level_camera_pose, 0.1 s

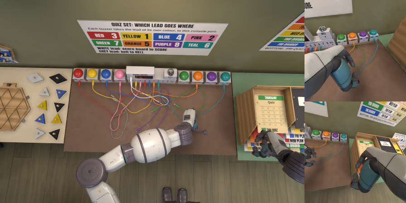R 491 894 -15, -24 95 -17, 49 27 83, 10, tips 24 37 133, 26 80 135, 9 54 92. L 266 1114 126, 44 89 -13, 6 -17 -98, 10, tips 24 -36 133, 26 -80 135, 9 -55 93. Base. Camera 1236, 1 98 22, 100 -1 0
R623724246476595483549527583010t500500500i500500500m500500500 L567779282544589487506483402010t500500500i500500500m500500500 B500500500

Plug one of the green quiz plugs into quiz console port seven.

R623724246476596483549527583010i500500499m500501500 L566779282544589487506483402011t500501500i500500501 B492532500
